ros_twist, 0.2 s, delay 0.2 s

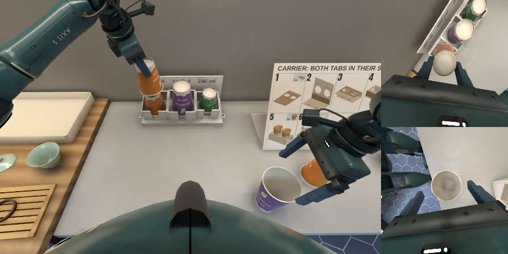R 292 -233 181, -4 37 -93, 100 -6 -7, 107. L 601 140 269, 32 -19 -93, -88 -42 -21, 51. Base. Head 0 49. Camera 108 0 553, 66 0 -75, 0 -100 0

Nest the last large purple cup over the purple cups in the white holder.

right_twist: {linear: {x: -0.006, y: 0.000, z: -0.005}, angular: {x: -0.07, y: -0.05, z: 0.03}}
right_gripper: {position: 0.107}
left_twist: {linear: {x: 0.000, y: 0.000, z: 0.000}, angular: {x: 0.00, y: 0.00, z: 0.00}}
left_gripper: {position: 0.050}
cmd_vel: {linear: {x: 0.000, y: 0.000}, angular: {z: 0.00}}
head: {pan: 0.00, tilt: 0.00}
